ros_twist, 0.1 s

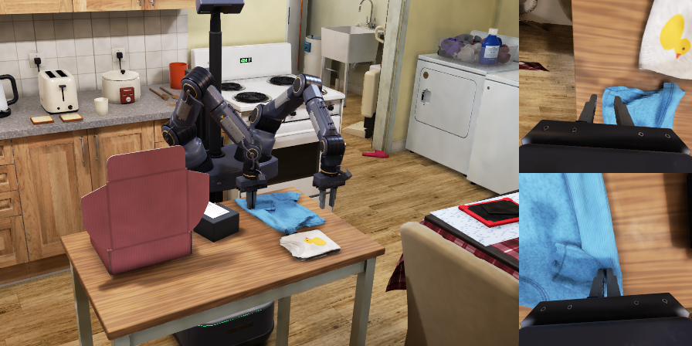R 390 -47 17, 0 1 -100, 0 -100 -1, 5. L 605 147 76, 0 -1 -100, 0 -100 1, 31. Base. Camera 2046 -980 943, -80 47 -38, 49 87 3

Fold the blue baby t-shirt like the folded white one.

right_twist: {linear: {x: -0.004, y: -0.007, z: 0.000}, angular: {x: 0.00, y: 0.00, z: 0.00}}
right_gripper: {position: 0.007}
left_twist: {linear: {x: 0.000, y: 0.000, z: 0.000}, angular: {x: 0.00, y: 0.00, z: 0.00}}
left_gripper: {position: 0.031}
cmd_vel: {linear: {x: 0.000, y: 0.000}, angular: {z: 0.00}}
